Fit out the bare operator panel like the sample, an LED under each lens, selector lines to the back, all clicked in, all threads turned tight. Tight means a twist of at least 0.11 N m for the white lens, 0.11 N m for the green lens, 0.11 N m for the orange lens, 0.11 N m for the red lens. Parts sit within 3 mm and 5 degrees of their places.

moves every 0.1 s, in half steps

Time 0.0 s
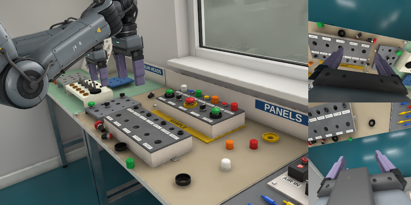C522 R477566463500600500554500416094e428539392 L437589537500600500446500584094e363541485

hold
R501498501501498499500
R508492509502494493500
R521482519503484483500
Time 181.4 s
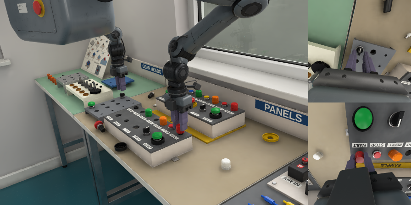C522 R512629501500600499433501574028e561515467 L444630632500600500564500423022e393514605

R500510500
hold
hold
R500504500500546500505e502510490
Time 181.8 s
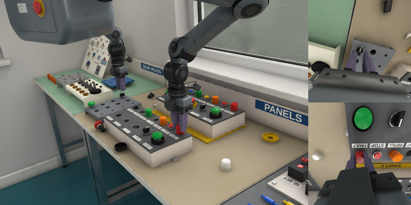C522 R511629501500600499433500574028e561516467 L444630632500600500564500423022e393514605

R500504500500594500500
R500504500500610500500
R500504500500612500500e499524473
R500504500500610500500
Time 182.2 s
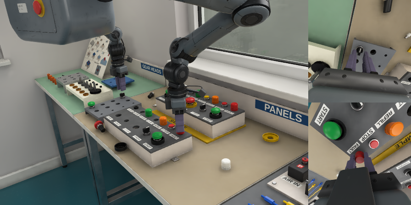C522 R511629501500600500512500599028e561521462 L444630632500600500564500423022e393514605

R500504500500612500500
R500504500500612500500e496524479
R500504500500612500500
R500504500500612500500
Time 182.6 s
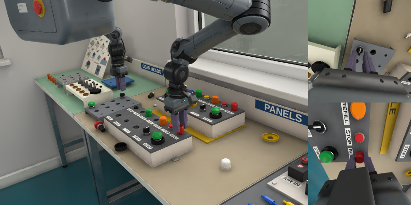C522 R511629501500600500582500558028e561525457 L444630632500600500564500423022e393514605

R500504500500610500500e493522481
R500504500500612500500
R500504500500612500500
R500504500500612500500e493520484
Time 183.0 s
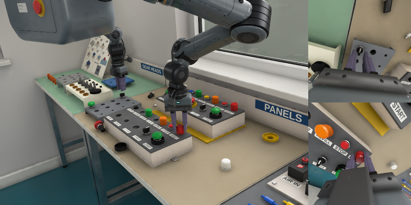C522 R511629501500600500598500479028e559530452 L444630632500600500564500423022e393514605

R500504500500606500510
R500504500500580500508
R500504500500552500500
R500504500500526500500
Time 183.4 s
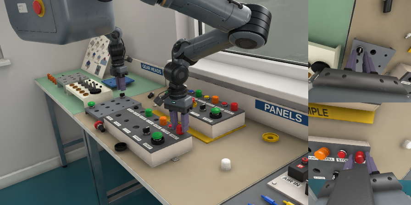C522 R511630501500600500574500433038e558533450 L444630632500600500564500423022e393514605

hold
hold
hold
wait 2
R500498500500454500500
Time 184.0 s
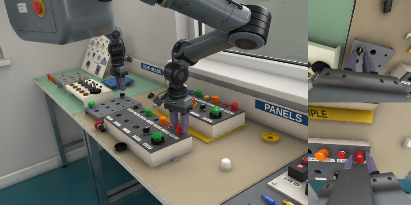C522 R511630501500600500573500432036e558534450 L444630632500600500564500423022e393514605

R500500500500408500500e508480517
R500500500500392500500
R500500500500390500500
R499500499500390500500
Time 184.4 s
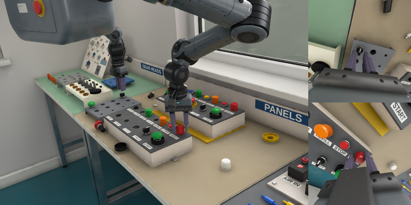C522 R512630501500600500600500500036e560530453 L444630632500600500564500423022e393514605

R500500500500390500500e507476524
R500500500500390500500
R501498501500390500500
R500500500500390500500
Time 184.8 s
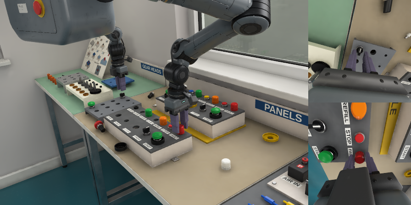C522 R512630501500600500567500574036e561525457 L444630632500600500564500423022e393514605

R500500500500390500500e502476526
R500500500500390500500
R500500500500390500500
R499500499500390500500e501474527
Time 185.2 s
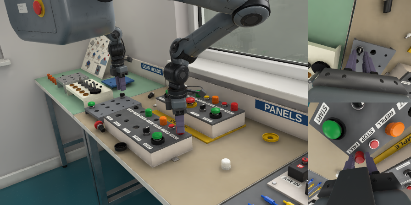C522 R511630501500600500489500599036e561520462 L444630632500600500564500423022e393514605

R500500500500392500500
R501500501500392500500
R500500500500390500500e501492507
R500498500501390501500e500502494
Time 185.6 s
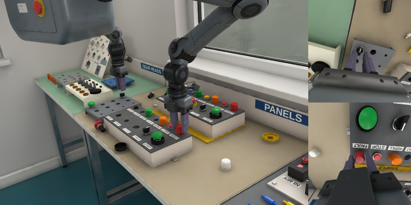C522 R511630501500600500419500559036e561516467 L444630632500600500564500423022e393514605

R500500497500390500500e500502497
R500500500500390500500e500500500
R499500501500390500500e500498503
R500500500500390500500e500500500
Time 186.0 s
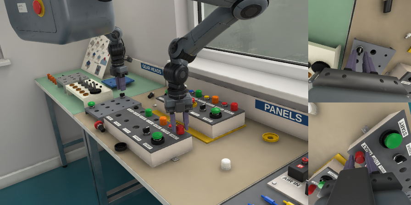C522 R511630501500600500402500480036e561516467 L444630632500600500564500423022e393514605

R500500500500390500500e500498503
R500500500500392500500e503502494
R500500500500390500500
R500500500500390500500e500502497
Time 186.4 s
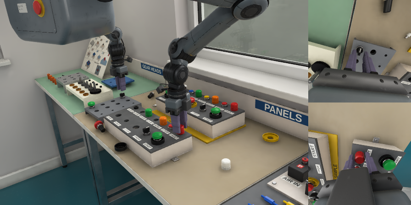C522 R511630500501600500449500414036e561516467 L444630632500600500564500423022e393514605

R501500501500392500488
R500502497499404501500
R500500500500422500500
R501500501500454500500
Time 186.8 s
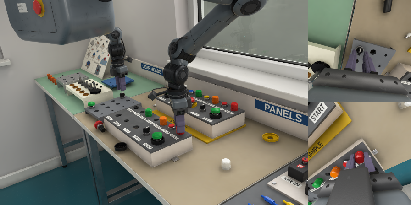C522 R511630501500600500518500402028e561514469 L444630632500600500564500423022e393514605

R500500500500492500500
R500500500500544500500
R500500500500588500495
R500500500500606500500
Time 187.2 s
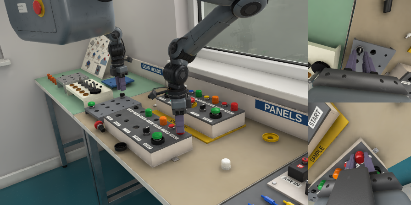C522 R511630501500600500491500400028e561516467 L444630632500600500564500423022e393514605

R500500500500610500500
R500500500500610500500
R500500500500610500500
R500500500500610500500
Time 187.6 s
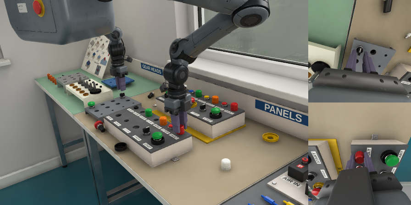C522 R511630501500600500420500440028e561522461 L444630632500600500564500423022e393514605

R500500500500610500500
R500500500500610500500e496520482
R500500500500610500500
R500500500500610500500
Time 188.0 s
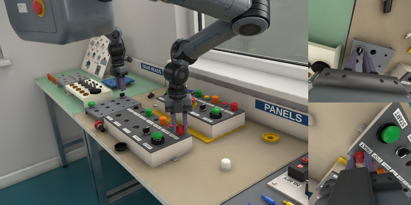C522 R511630501500600500402500519028e560527456 L444630632500600500564500423022e393514605

R500500500500610500500
R500500500500610500500
R500500500500610500500e495516486
R500500500500610500500
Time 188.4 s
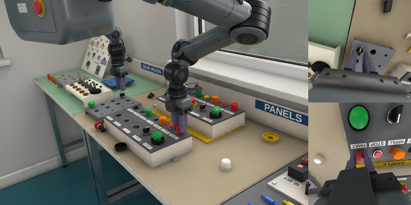C522 R512630501500600500448500585028e559531452 L444630632500600500564500423022e393514605

R500500500500610500500
R500500500500610500500
R500500500499610501500
R500500500500610500500e493514490
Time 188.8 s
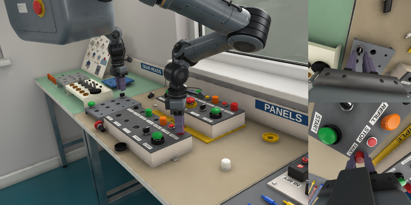C522 R512630501500600500518500598028e557536448 L444630632500600500564500423022e393514605

R500500500500610500500
R500500500500610500500
R500500500500610500500
R500500500500610500500e500500500
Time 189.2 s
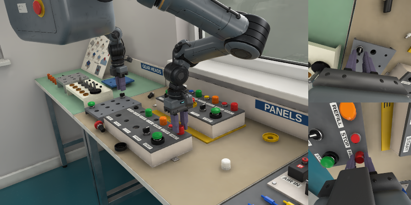C522 R511630501500600500590500543028e555539445 L444630632500600500564500423022e393514605

R500500500500608500500
R500500500500610500500e499502499
R500500500500608500510e503494503
R500500500500596500508
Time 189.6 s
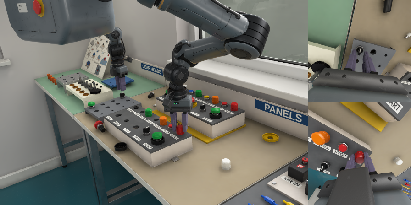C522 R511630501500600500593500463028e555539446 L444630632500600500564500423022e393514605

R500500500500580500500
R500500500500548500500
hold
R500500500500502500500
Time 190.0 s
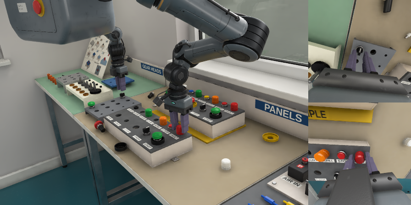C522 R511630501500600500572500431036e554540445 L444630632500600500564500423022e393514605

hold
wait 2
R500498500500454500500e508488509
R500498500500408500500
R501500501500392500500
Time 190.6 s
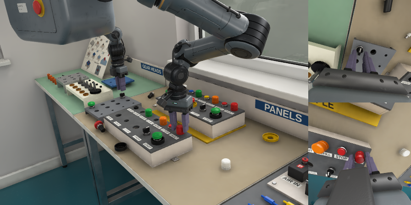C522 R511630501500600500591500459036e556538446 L444631632500600500564500423022e393514605

R500500500500390500500
R500500500500390500500e512478516
R500500500500390500500
R501500501500390500500
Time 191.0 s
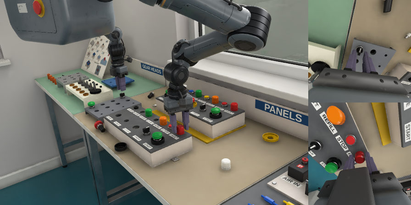C522 R512630501500600500592500540036e558534450 L444630632500600500564500423022e393514605

R500500500500390500500
R500500500500390500500e508478517
R500500500500390500500
R499500501500390500500
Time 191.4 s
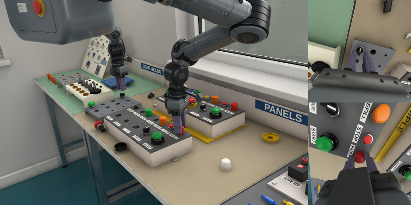C522 R512630501500600500532500595036e559530453 L444630632500600500564500423022e393514605

R499500499500390500500
R500500500500390500500e507476521
R500500500500392500500
R500498500500390500500
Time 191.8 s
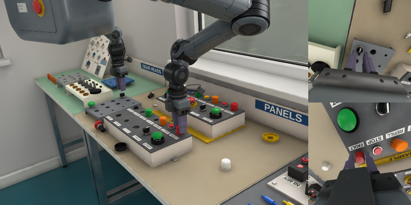C522 R511630501500600500451500587036e561525457 L444630632500600500564500423022e393514605

R499500499500390500500
R500500500500390500500e504476524
R500500500500390500500
R500500500500392500500
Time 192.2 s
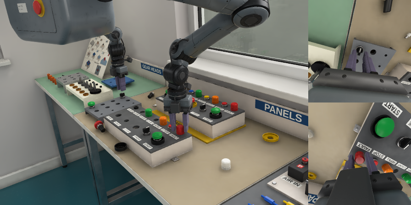C522 R511630501500600500405500532036e561521462 L444631632500600500564500423022e393514605

R500500500500392500500e501472527
R500500500500390500500
R501500501500390500500e500492508
R500500500500390500500e500500500
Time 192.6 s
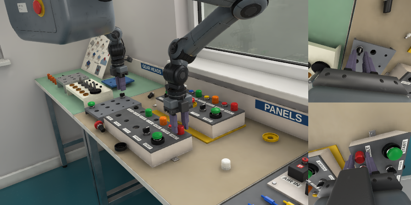C522 R511630501500600500412500452036e561516467 L444630632500600500564500423022e393514605

R500500497500390500500e500502497
R501498501500390500500e500496503
R500500500500394500487e500500500
R500500500500408500500
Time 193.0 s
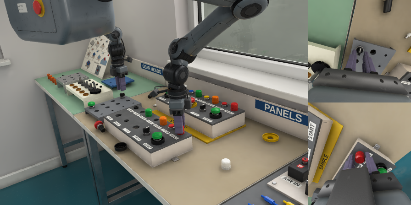C522 R511630501500600500486500401036e561516467 L444630632500600500564500423022e393514605

R500500497500430500500
R500500500500460500500
R500500500499494501500
R500500500499546501500
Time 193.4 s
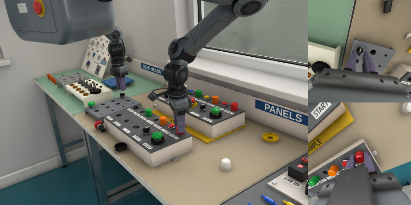C522 R511630501500600500519500402028e561515468 L444630632500600500564500423022e393514605

R500500500500588500500
R500500500500606500500
R500500500499610499500
R500500500499610499500
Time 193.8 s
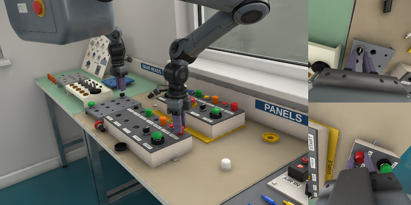C522 R511630501500600500456500410028e561520463 L444630632500600500564500423022e393514605

R500500500500610500500
R500500500500610500500
R500500500500610500500
R500500500500610500500
